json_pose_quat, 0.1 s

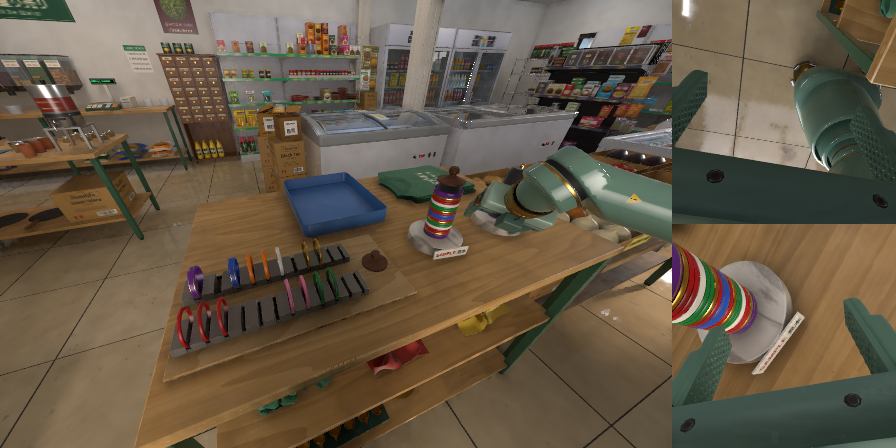R 505 -508 143, 56 -38 -74, -72 -67 -19, 87. L 433 378 230, -1 0 -100, 0 -100 0, 110. Base. Head -20 34. Camera 219 -30 421, 78 -28 -56, -34 -94 0
{"right": {"position": [0.505, -0.508, 0.143], "rotation": [0.057, 0.840, -0.403, 0.358], "gripper": 0.087}, "left": {"position": [0.433, 0.378, 0.230], "rotation": [0.001, 1.000, 0.000, -0.004], "gripper": 0.110}, "base": [0.000, 0.000, 0.000], "head": [-0.343, 0.591]}

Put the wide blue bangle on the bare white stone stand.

{"right": {"position": [0.504, -0.451, 0.146], "rotation": [0.032, 0.843, -0.437, 0.312]}}
